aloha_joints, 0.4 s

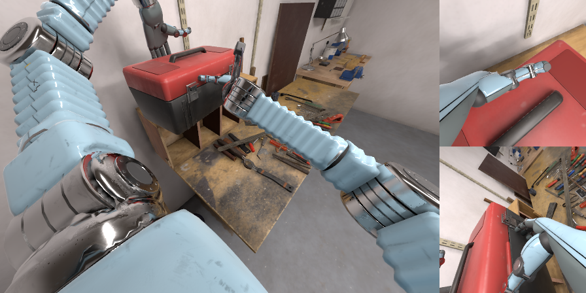R joints 82 -5 -60 83 18 -52 162, 433 433 492, -18 98 2, 90 18 -39, 108, tips 13 19 125, 26 182 113, 2 193 116, -14 184 111, -40 174 81. L joints 28 102 2 70 93 -102 84, 405 568 534, 31 -70 -64, -15 -70 69, 103, tips 110 -75 71, 23 -190 105, 1 -197 113, -20 -189 107, -47 -179 70. Torso joints 574. Camera 75 60 685, 51 49 -71, 70 -72 0
[0.492, 1.773, 0.041, 1.218, 1.631, -1.780, 1.470, 0.95, 0.110, -0.075, 0.071, 0.023, -0.190, 0.105, 0.001, -0.197, 0.113, -0.020, -0.189, 0.107, -0.047, -0.179, 0.070, 1.424, -0.085, -1.040, 1.442, 0.308, -0.905, 2.832, 1.00, 0.013, 0.019, 0.125, 0.026, 0.182, 0.113, 0.002, 0.193, 0.116, -0.014, 0.184, 0.111, -0.040, 0.174, 0.081, 0.574]

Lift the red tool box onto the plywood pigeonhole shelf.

[0.290, 1.741, 0.182, 1.134, 1.644, -1.712, 1.387, 0.82, 0.110, -0.074, 0.070, 0.029, -0.180, 0.116, 0.008, -0.185, 0.123, -0.012, -0.178, 0.117, -0.046, -0.180, 0.067, 1.544, -0.225, -1.176, 1.180, 0.260, -0.756, 3.020, 1.00, 0.016, 0.023, 0.126, 0.030, 0.183, 0.111, 0.006, 0.187, 0.121, -0.014, 0.184, 0.111, -0.040, 0.174, 0.081, 0.575]
